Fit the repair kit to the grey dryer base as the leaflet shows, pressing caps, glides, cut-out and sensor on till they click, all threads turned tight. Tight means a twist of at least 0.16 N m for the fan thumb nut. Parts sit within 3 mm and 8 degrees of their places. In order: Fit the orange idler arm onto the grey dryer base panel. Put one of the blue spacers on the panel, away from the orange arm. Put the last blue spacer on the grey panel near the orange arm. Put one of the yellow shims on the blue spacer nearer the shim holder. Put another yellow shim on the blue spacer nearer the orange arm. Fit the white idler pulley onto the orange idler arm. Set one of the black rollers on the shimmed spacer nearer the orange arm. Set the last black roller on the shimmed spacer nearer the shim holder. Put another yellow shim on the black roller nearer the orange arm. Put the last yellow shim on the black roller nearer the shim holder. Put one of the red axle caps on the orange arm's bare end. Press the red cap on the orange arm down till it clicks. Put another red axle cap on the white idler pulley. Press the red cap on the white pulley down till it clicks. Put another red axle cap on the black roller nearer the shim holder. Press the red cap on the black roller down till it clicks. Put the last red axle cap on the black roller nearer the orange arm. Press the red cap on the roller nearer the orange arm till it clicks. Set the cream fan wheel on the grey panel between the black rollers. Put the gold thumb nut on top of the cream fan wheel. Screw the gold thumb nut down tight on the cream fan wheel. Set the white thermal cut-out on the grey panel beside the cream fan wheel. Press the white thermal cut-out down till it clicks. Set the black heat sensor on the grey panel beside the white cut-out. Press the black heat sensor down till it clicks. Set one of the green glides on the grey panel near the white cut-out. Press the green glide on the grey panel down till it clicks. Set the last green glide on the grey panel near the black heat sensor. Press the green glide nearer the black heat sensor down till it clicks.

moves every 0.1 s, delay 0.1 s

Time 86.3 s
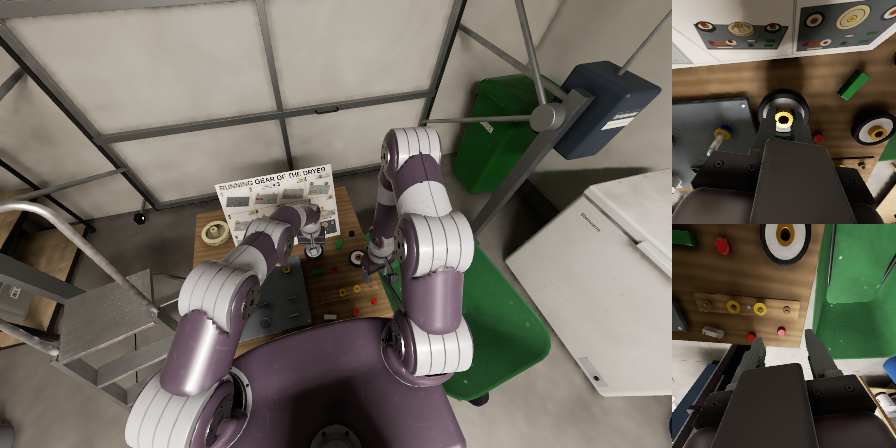C555 R527701338501600493587503549058e527574337 L474716370500600500600500498024e460615318

R497503508499500499500 L495486496
R497503510499500500500 L494487496
R495502510498500500500 L494488497
R495501510 L495487497
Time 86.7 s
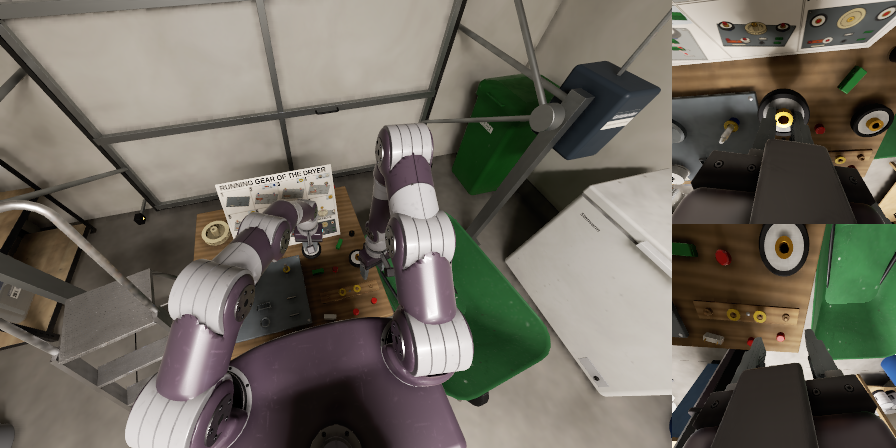C555 R526702343502600491587503549058e525575342 L472711370500600500600500498024e459609319

R492503517499500501490 L489484495
R488508531501500500500 L473477489
R484514543503500500483 L459474484
R483520547507500501500 L450478480
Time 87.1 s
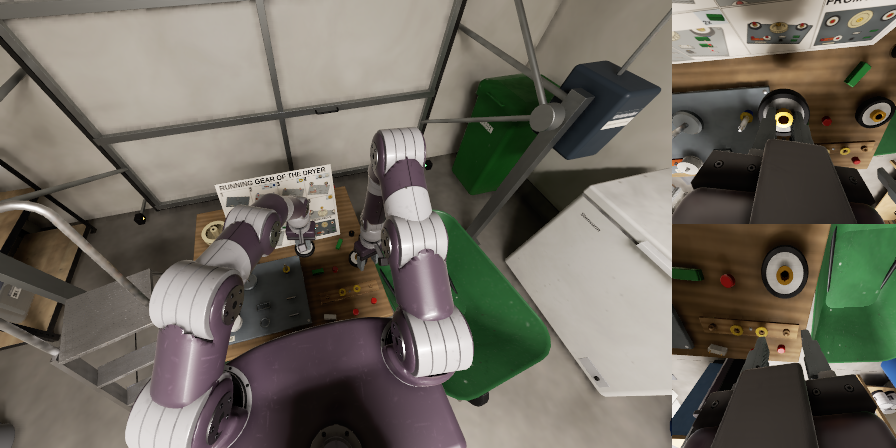C555 R521705353501599489587504549039e523578344 L464704367500600501600500498024e455601317

R486523539510500502500 L446486479
R492522523508500501500 L445492478
R497517509e498513504 L445495478e469490488
R499509501 L445496477
